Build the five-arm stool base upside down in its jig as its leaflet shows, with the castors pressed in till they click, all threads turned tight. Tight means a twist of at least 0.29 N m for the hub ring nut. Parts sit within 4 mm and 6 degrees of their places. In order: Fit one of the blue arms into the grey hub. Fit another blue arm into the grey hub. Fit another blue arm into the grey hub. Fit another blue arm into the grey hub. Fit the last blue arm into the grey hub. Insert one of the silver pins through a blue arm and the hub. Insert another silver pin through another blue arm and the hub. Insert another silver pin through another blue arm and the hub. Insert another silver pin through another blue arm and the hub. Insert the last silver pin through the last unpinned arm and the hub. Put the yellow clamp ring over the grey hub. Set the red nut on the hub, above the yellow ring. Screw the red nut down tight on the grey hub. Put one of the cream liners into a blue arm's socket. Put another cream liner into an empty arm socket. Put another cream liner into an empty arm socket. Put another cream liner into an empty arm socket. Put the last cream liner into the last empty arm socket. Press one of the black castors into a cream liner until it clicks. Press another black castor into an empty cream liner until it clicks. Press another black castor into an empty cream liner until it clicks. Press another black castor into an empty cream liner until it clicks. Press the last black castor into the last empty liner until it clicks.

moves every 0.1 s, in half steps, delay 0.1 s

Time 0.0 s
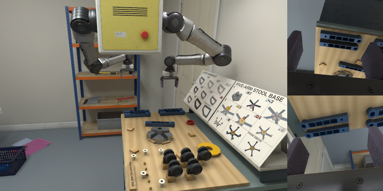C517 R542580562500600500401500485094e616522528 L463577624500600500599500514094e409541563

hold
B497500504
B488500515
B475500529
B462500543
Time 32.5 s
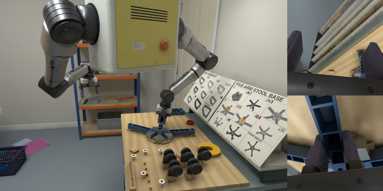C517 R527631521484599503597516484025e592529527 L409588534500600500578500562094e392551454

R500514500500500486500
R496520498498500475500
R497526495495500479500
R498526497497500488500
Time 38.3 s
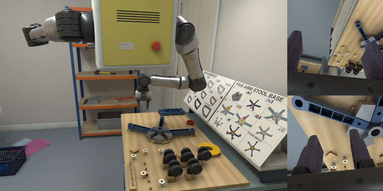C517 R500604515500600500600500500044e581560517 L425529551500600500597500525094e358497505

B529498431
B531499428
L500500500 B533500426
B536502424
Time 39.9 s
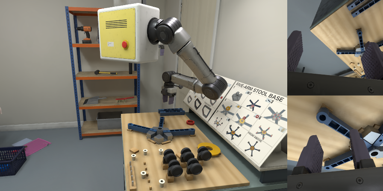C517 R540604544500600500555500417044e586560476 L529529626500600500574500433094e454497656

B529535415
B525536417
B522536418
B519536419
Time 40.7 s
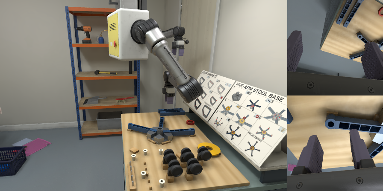C517 R540604544500600500509500400044e549560463 L569529622500600500533500406094e517497684

B505528431
B503525434
B502523437
B501521440
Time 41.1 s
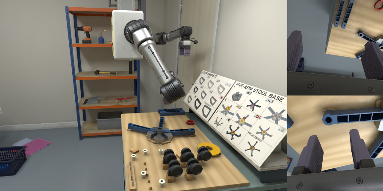C517 R535604541500600500489500401044e527560460 L579529611500600500514500401094e541497682

B500519444
B499516448
B498514452
B498512455
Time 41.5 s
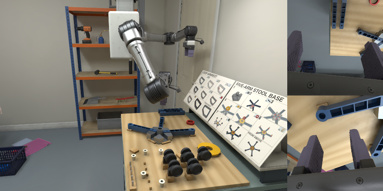C517 R529604537500600500473500404044e508560458 L584529600500600500498500400094e558497676

B499510459
B499508464
B498507468
B498506473
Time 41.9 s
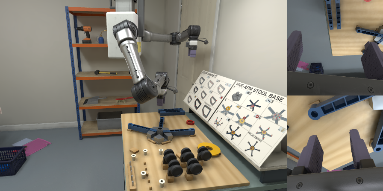C517 R525604534500600500463500407044e495560458 L586529590500600500486500401094e569497669

B499505477
B499503482
B499502486
B499502491
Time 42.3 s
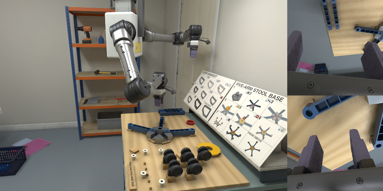C517 R522604532500600500457500410044e488560458 L587529585500600500481500402094e574497664

hold
hold
hold
R507500510500496500500
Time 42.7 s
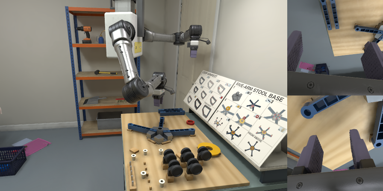C517 R522604533500600500457500410044e487560459 L587529584500600500480500402094e575497664

R514504527500492500500
R525514551500484500500
R536526567500478500500
R541534578500474500500
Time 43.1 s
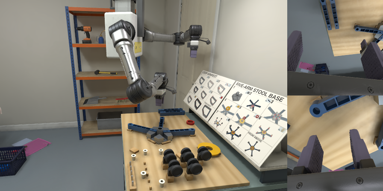C517 R527607542500600500467500406044e495563467 L587529584500600500480500402094e575497664

R543536585500472500500
R543538585500472500500
R544540583502472499500
R544540583502472499500
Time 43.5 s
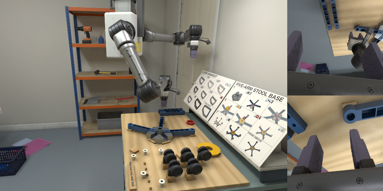C517 R536616561500600500488500401044e507567485 L587529584500600500480500402094e575497664

R544540583500472500500
R542542583500472500500
R540542577502474499500e528500585
R532540561502480499500
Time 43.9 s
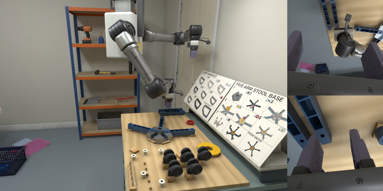C517 R546625578500600500509500400044e516567504 L587529584500600500480500402094e575497664

R521536541502486499500
R511530519
R503522505500498500500
R500512500
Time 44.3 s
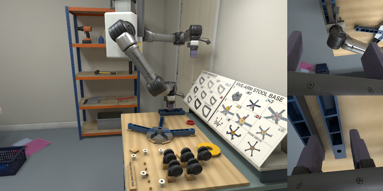C517 R549631584500600500515500401044e517567511 L587529584500600500480500402094e575497664

hold
hold
hold
R499510498
R498520501
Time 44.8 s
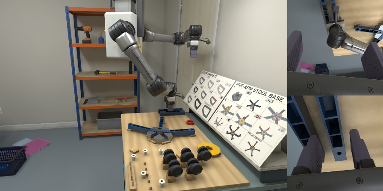C517 R549632584500600500515500401044e517567512 L587529584500600500480500402094e575497664

R498530501
R498534501
R500530500
R500522500
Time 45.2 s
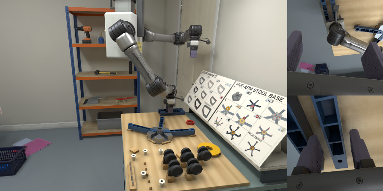C517 R549639584500600500515500401044e515568514 L587529584500600500480500402094e575497664

R500512500
hold
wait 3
R500500500500500500460
R500500500500500500460
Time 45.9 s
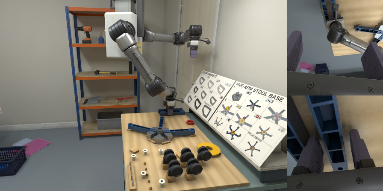C517 R549641584500600500515500401044e515568515 L587529584500600500480500402094e575497664

R500500500500500500460
R500500500500500500460
hold
hold
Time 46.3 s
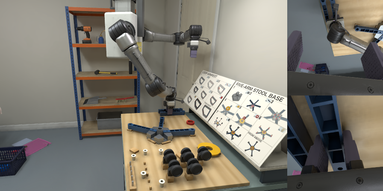C517 R549641584500600500515500401025e515568515 L587529584500600500480500402094e575497664

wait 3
R500498500
R499492496500502500500
R500482490500504500500
R496472469502510499500
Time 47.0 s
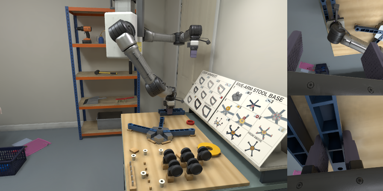C517 R548639583500600500514500401025e515568513 L587529584500600500480500402094e575497664

R492464438503520501500
R488462411503528501500
R487462402503530501500
R484464402504532499500
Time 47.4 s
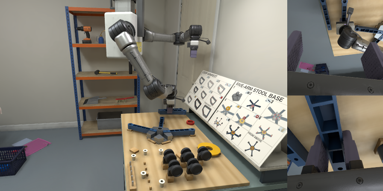C517 R546631567500600502495502400025e510568494 L587529584500600500480500402094e575497664

R484464402504532499500
R486466401504532499500
R488466400504534499500e448482412
R486468398503534501500e444478417
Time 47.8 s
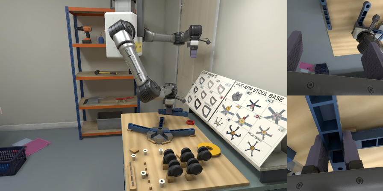C517 R543623545502600506470506405025e500564473 L587529584500600500480500402094e574497664

R485468399502532499500
R488468400503532498500
R488468400503532498500
R485470396503534498500
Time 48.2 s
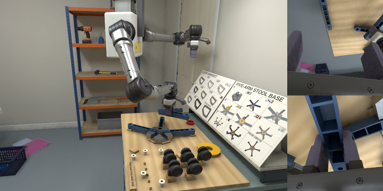C517 R540616523505600508448509415025e488557456 L587529584500600500480500402094e574497664

R485474396503534498500
R487478395503534498500
R487484395503534498500
R484492395502534496500
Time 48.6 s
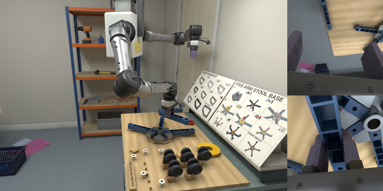C517 R537611500508599509428512432025e475545442 L587529584500600500480500402094e574497664

R484502395502534496500
R488522400501532497500
R490546410501528497500
R492562438501520497500
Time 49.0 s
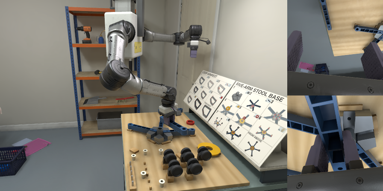C517 R534616478513599508414515451025e465536435 L587529584500600500480500402094e575497664

R494564466501512497500
R498552487
R501534497
R500518500
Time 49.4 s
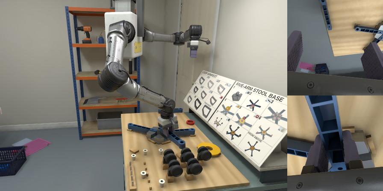C517 R533628474514599508412516456025e465540437 L587529584500600500480500402094e574497664

hold
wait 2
R500500500
R500502500
R501510502
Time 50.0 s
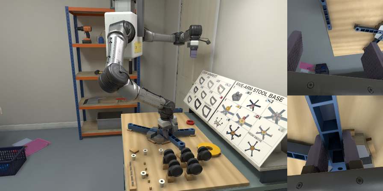C517 R533629474514599507412516456025e465540437 L587529584500600500480500402094e575497664

R499518503
R498516501
R498510501498500501500
R501512502492500513500
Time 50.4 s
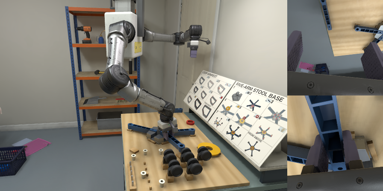C517 R533632474514599507412516456025e465542439 L587529584500600500480500402094e575497664

R502520503487500523500
R501526504489500519500
R498526504495500511500
R498516501498500504500
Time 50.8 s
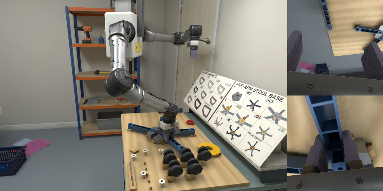C517 R533637475501600500411501455025e471547443 L587529584500600500480500402094e575497664

hold
hold
R500500500500500500519
hold
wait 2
